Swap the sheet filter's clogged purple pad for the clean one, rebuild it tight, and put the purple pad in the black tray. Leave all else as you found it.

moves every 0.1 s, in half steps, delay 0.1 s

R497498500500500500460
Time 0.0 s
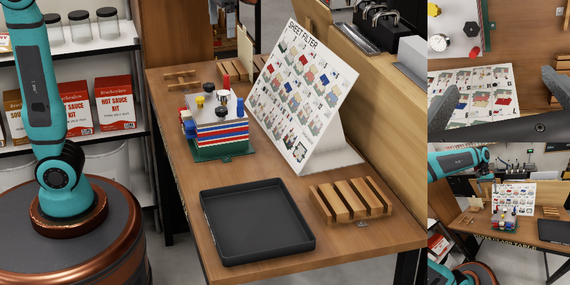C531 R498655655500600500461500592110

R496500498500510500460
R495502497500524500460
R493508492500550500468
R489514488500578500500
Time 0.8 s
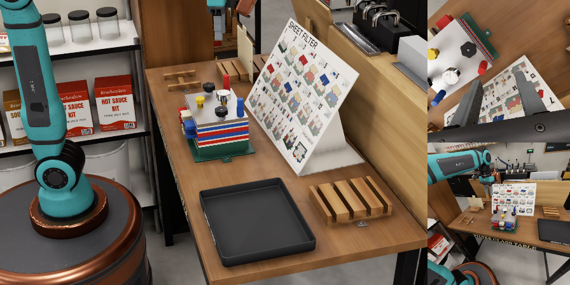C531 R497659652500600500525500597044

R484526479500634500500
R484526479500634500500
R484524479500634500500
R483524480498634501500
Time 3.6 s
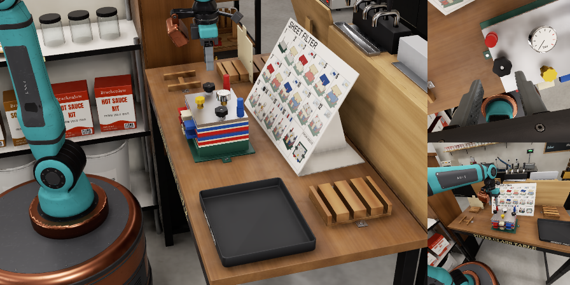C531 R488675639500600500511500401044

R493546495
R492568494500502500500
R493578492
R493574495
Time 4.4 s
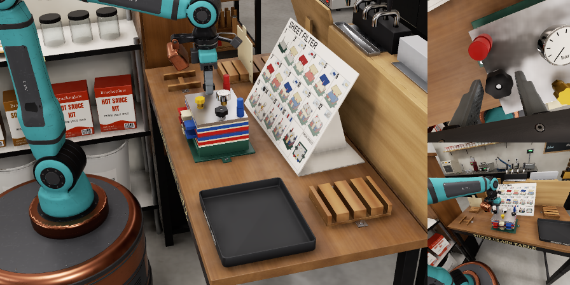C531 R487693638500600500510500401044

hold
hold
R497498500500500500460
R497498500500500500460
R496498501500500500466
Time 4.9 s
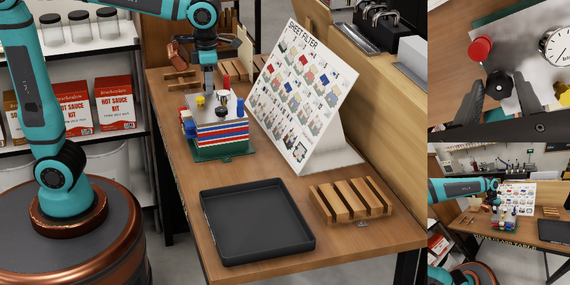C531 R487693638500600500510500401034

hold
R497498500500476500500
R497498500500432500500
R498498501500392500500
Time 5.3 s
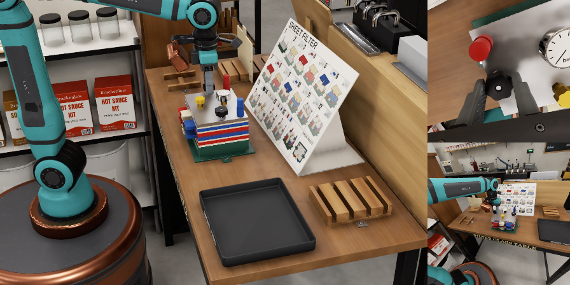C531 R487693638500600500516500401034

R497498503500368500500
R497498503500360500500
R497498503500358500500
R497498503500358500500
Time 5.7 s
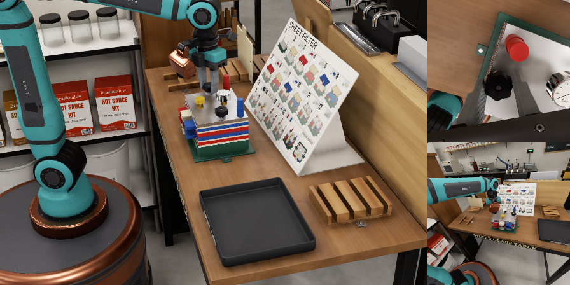C531 R487693638500600500578500437034

R496498501500358500500
R496498501500358500500
R496498501500356500500
R496498501499356498500
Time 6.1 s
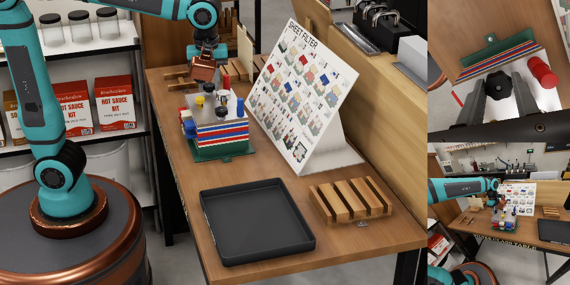C531 R487693638500600500599500514034

R496498501499356498500
R496498501499358498500
R496498501500358500500
R496498501500358500500
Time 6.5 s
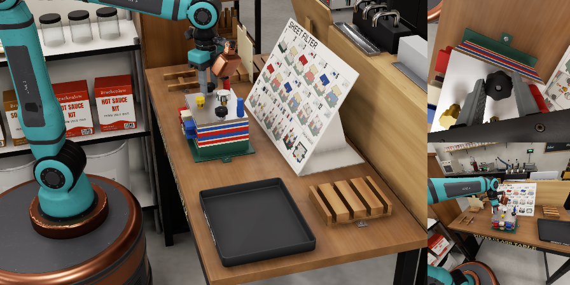C531 R487693638500600500558500582034

R496498501500358500500
R496498501500358500500
R496498501500356500500
R496498501500356500500
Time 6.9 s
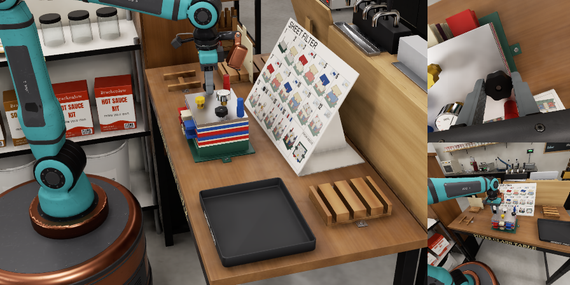C531 R487693638500600500480500598034

R496498501500356500500
R496498501500358500500
R496498501500358500500
R496498501500358500500
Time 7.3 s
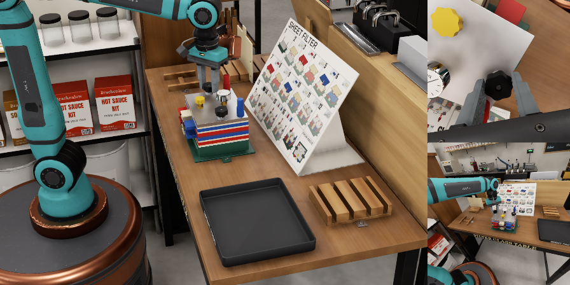C531 R487693638500600500415500553034

R496498501500358500500
R496496501500358500500
R497496500500356500500
R497496500500356500500
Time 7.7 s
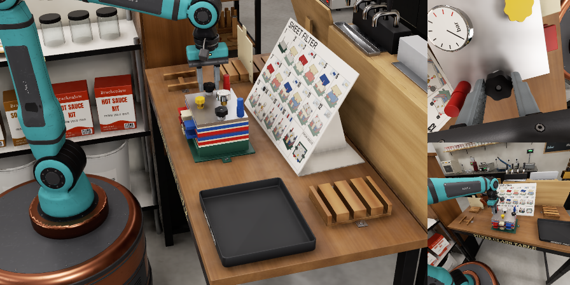C531 R487693638500600500403500474034

R497496500500356500500
R497496500500362500510
R497496500500398500500
hold
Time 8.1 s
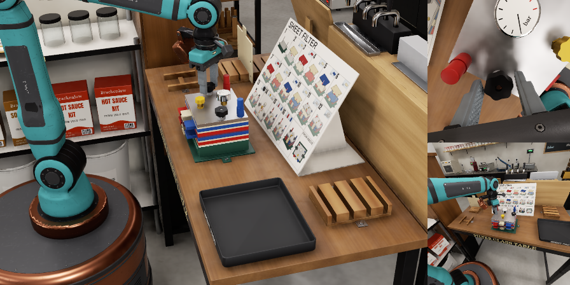C531 R487692638500600500451500413044

R498498501500478500500
R498498501500498500500
R498498501500540500500
R497498500500586500500
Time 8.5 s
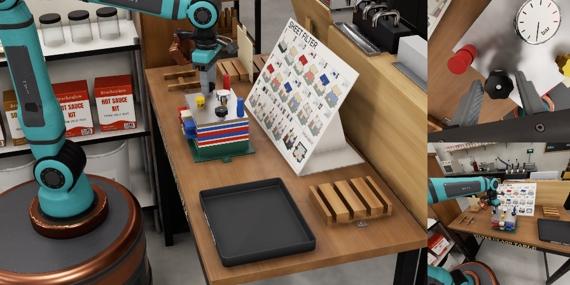C531 R487692638500600500465500406044

R497498500500620500500
R497498500500636500500
R497498500502640499500
R498498501502642499500
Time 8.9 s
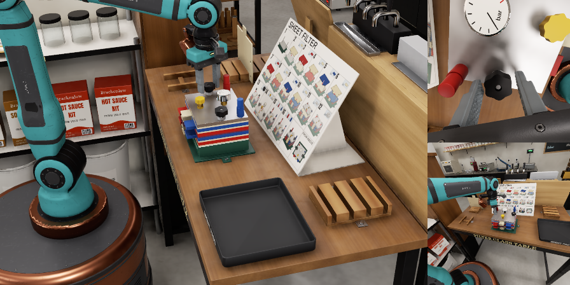C531 R487692638499600500415499447044

R497498500500642500500
R497498500500644500500
R497498500500644500500
R498498501499644498500
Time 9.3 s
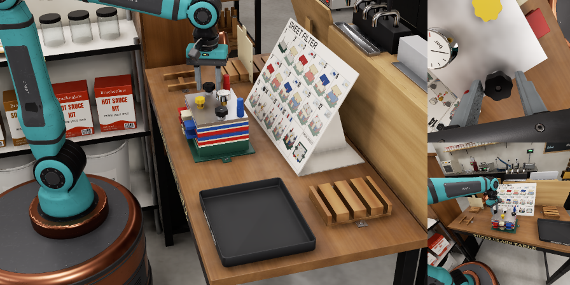C531 R487693638500600500403500526044

R498498501500642500500
R498498501500642500500
R497498500500642500500
R497498500500642500500
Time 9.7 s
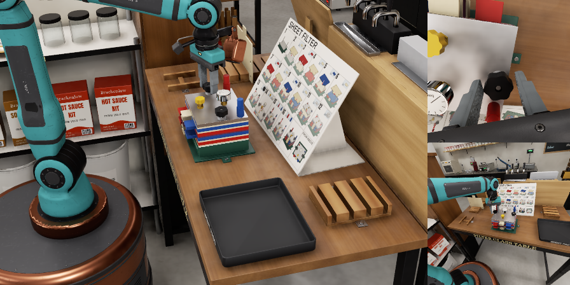C531 R487693638500600500453500588044

R497498500499642498500
R498498501499642498500
R498498501500642500500
R498498501500644500500
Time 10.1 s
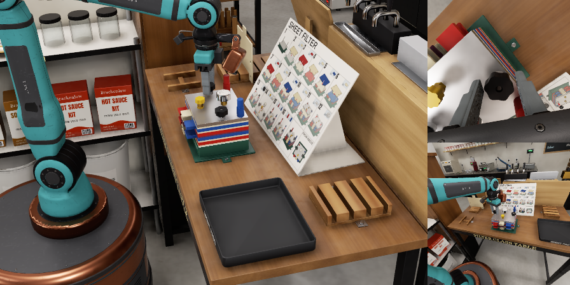C531 R487693638500600500532500595044

R497498500500644500500
R497498500500644500500
R497498500500642500500
R498498501500642500500
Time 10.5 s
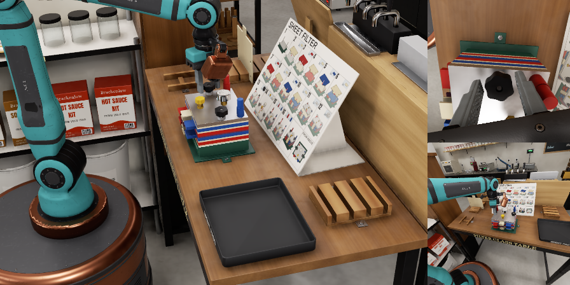C531 R487693638500600500591500541044

R498498501500642500500
R498496501500642500500
R497496500501642502500
R497498500501642502500
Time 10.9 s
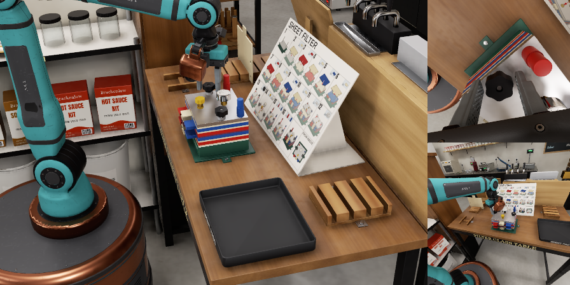C531 R487693638500600500593499462044

R497498500501644502500
R498498501500644500500
R498498501500626500460
R497498500500584500460
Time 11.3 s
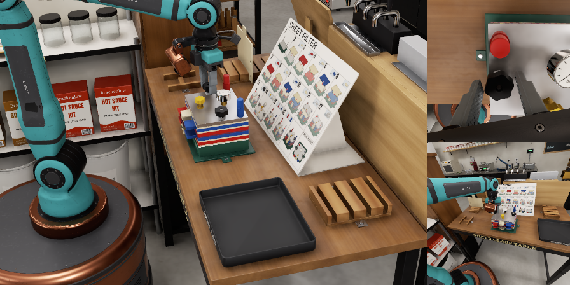C531 R487693638500600500536500407042

R497498500500542500466
hold
hold
hold
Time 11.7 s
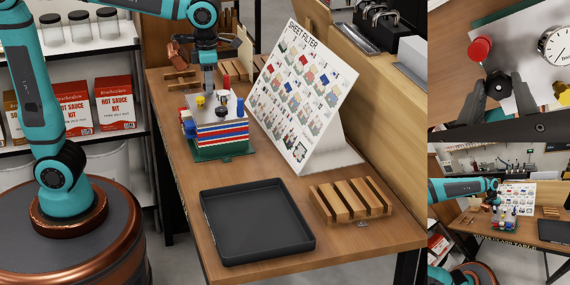C531 R487693638500600500510500400033

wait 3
R497498500500454500500
R497498500500410500500
R497498500500374500500
R497498500500362500500
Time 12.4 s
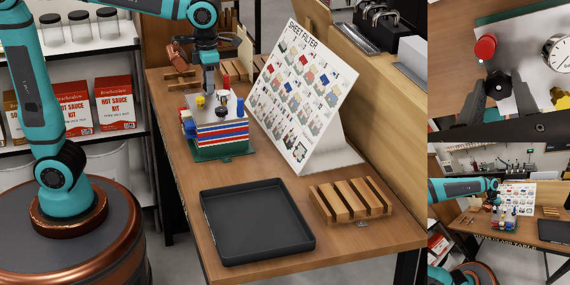C531 R487693638500600500530500404033

R496498501500358500500
R496498501500358500500
R496498501500358500500
R496498501500358500500
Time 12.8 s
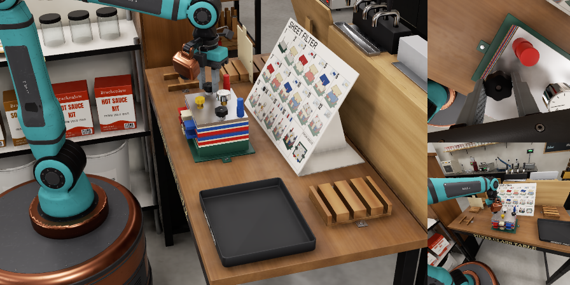C531 R487693638500600500589500454033

R496498501499358498500
R496498501499358498500
R496498501499356498500
R496498501499356498500
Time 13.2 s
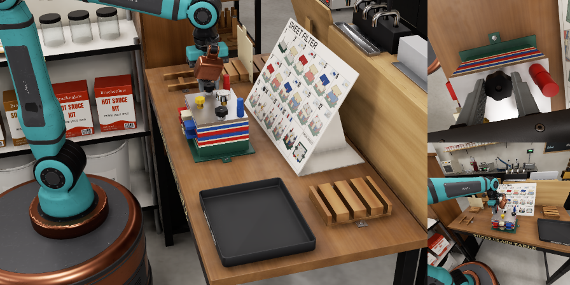C531 R487693638500600500594500533033

R496496501499356498500
R496496501500358500500
R496496501500358500500
R496496501500358500500
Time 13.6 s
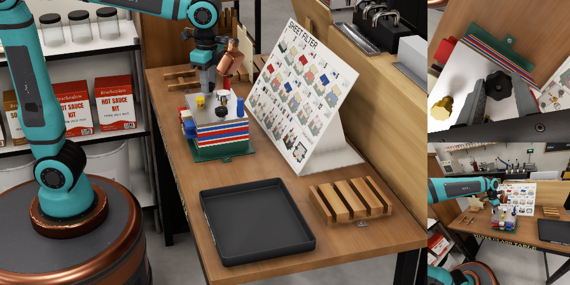C531 R487692638500600500540500592033

R496496501500356500500
R496496501500356500500
R496496501500356500500
R496496501500358500500
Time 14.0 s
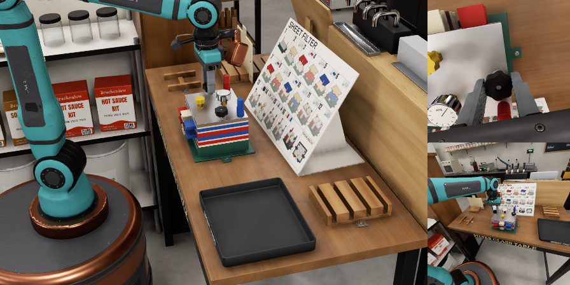C531 R487692638500600500461500592033

R496496501500358500500
R496496501500358500500
R496496501500358500500
R497496500500356500500
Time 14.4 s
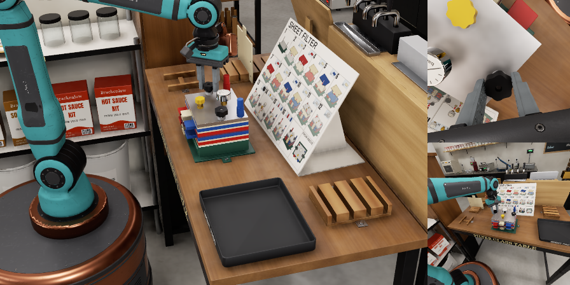C531 R487692638500600500406500535033

R497496500500356500500
R497496500500356500500
R497496500500358500500
R497496500500358500500
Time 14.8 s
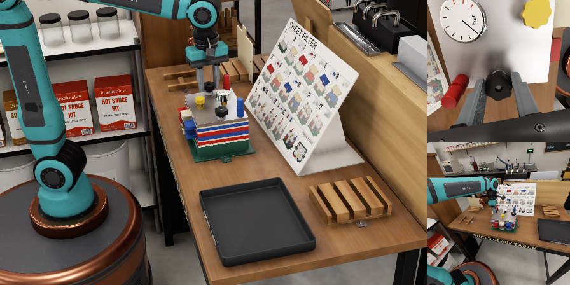C531 R487692638500600500411500455033

R497496500500378500511
R497496500500420500500
hold
hold
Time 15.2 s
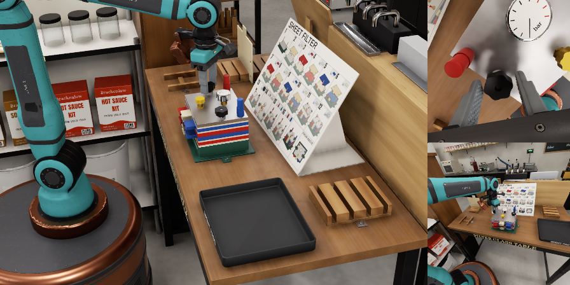C531 R487692638500600500461500408044

R498498501500518500500
R498498501500562500500
R498498501500604500500
R497498500500630500500
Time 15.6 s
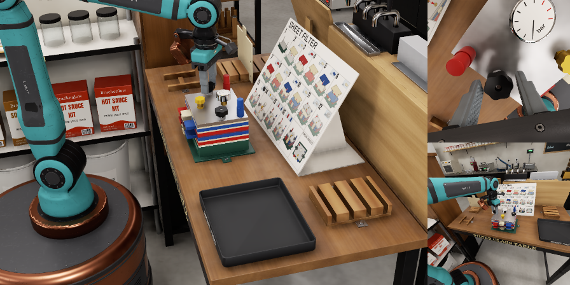C531 R487692638500600500455500411044

R497498500500640500500
R497498500500642500500
R497498500500642500500
R498498501500642500500
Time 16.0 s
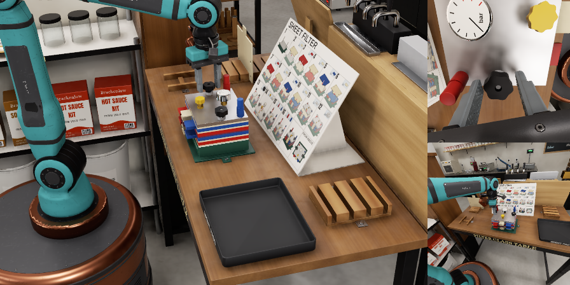C531 R487692638500600500406500466044

R498498501502642499500
R498498501500644497500
R497498500499644498500
R497498500500644500500
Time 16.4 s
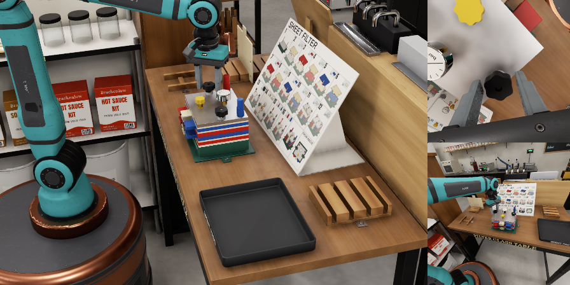C531 R487692638500600500411500545044

R497498500500642500500
R497498500500642500500
R497498500500642500500
R498498501500642500500
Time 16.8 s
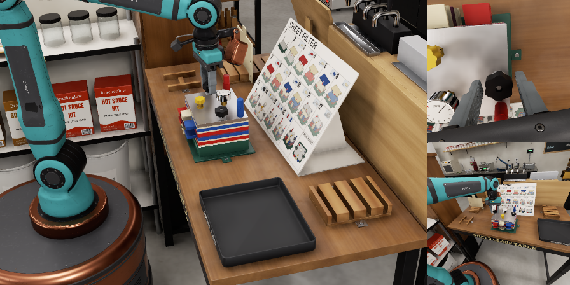C531 R487692638500600500472500596044

R498498501500642500500
R498498501500642500500
R497496500500644500500
R497496500500644500500
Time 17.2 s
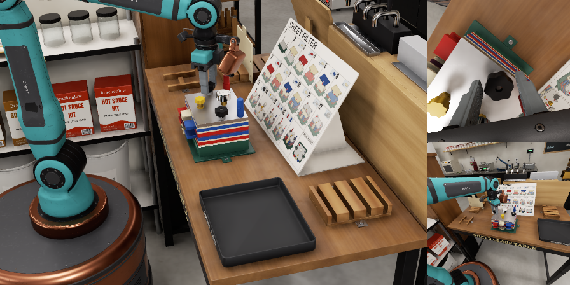C531 R487692638500600500551500586044

R497498500500642500500
R498498501500642500500
R498498501498642501500
R498498501500642500500
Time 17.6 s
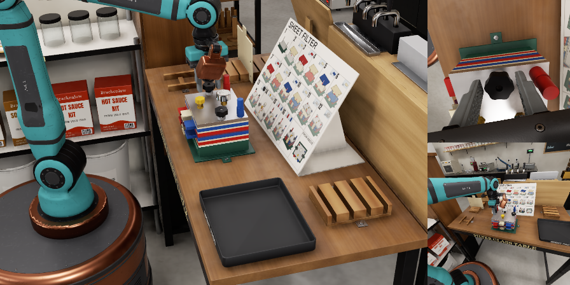C531 R487692638500600500598499522044

R498498501500642500500
R497498500500644500500
R497498500501644502500
R497498500501644502500
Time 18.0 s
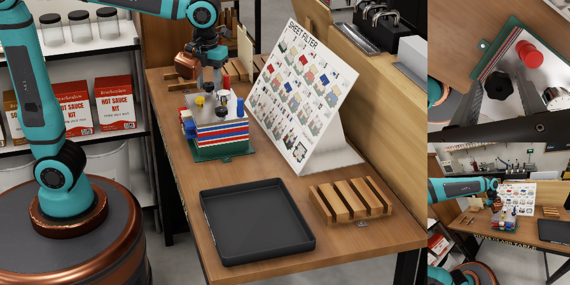C531 R487692638501600500583499444044

R498498501501640502460
R498498501500606500460
R498498501500562500460
hold
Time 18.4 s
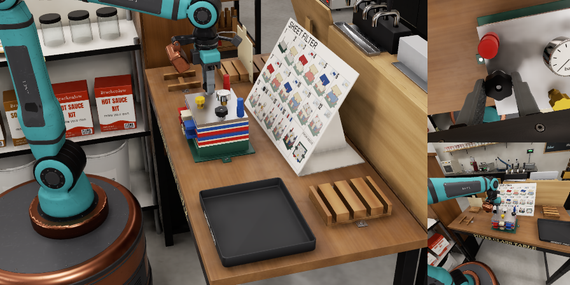C531 R487692638500600500520500402034

hold
hold
hold
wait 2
R497498500500454500500
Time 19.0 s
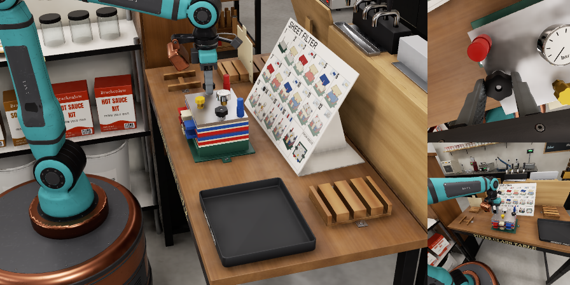C531 R487692638500600500509500400033

R498498501500408500500
R498498501500374500500
R498498501500362500500
R498498501499358498500
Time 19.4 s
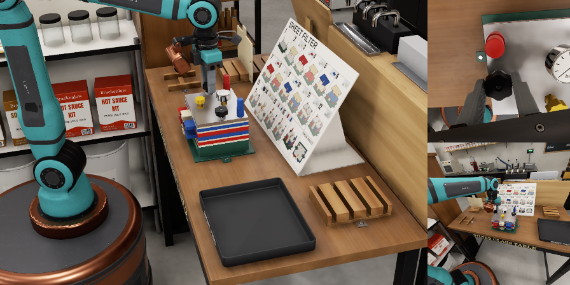C531 R487692638500600500546500411033

R498498501499356498500
R498498501499356498500
R498496501499356498500
R497496503500356500500
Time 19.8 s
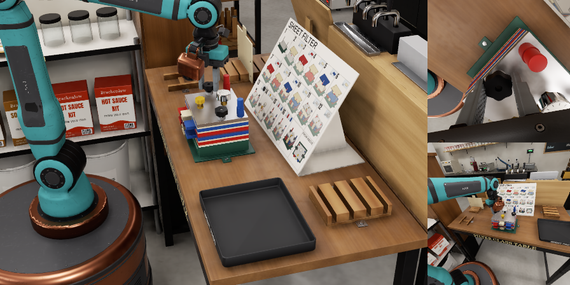C531 R487692638500600500596500473033

R497496503500356500500
R497496503502358499500
R497496503502358499500
R496496501502356499500
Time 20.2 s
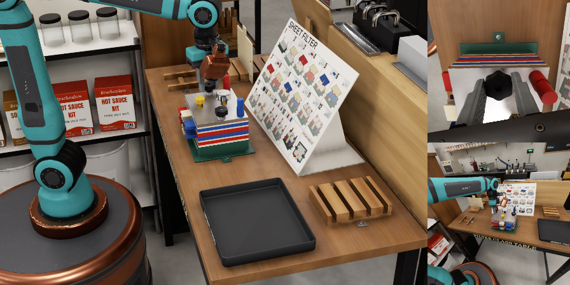C531 R487692638500600500586500551033

R496496501502356499500
R496496501500356500500
R496496501500356500500
R496496501500356500500
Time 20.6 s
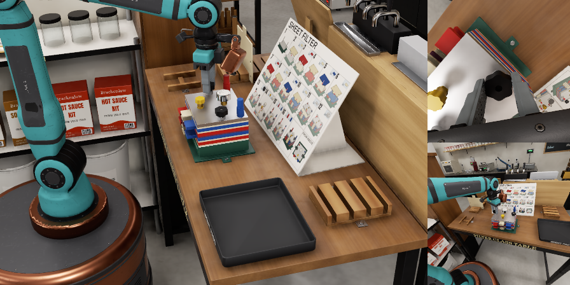C531 R487692638500600500521500598033

R496496501500356500500
R496496501500358500500
R496496501500358500500
R496496501500356500500
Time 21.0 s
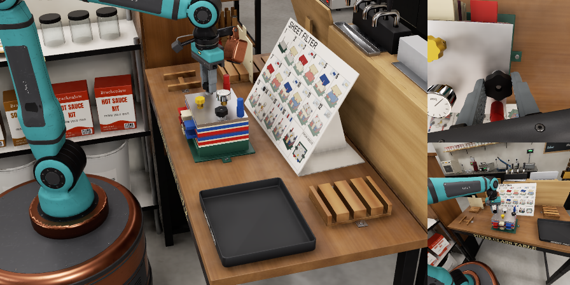C531 R487692638500600500443500582033

R497496500500356500500
R497496500500356500500
R497496500500356500500
R497496500500358500500
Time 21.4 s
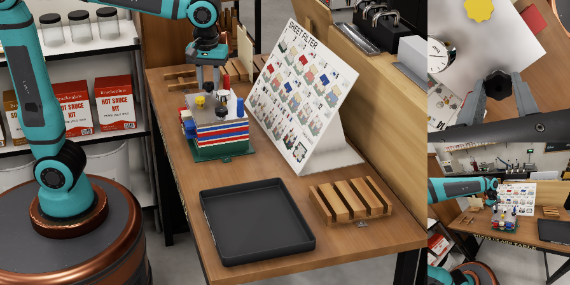C531 R487692638500600500401500515033

R497496500500358500500
R497496500500358500500
R497496500500356500500
R497496500500378500511
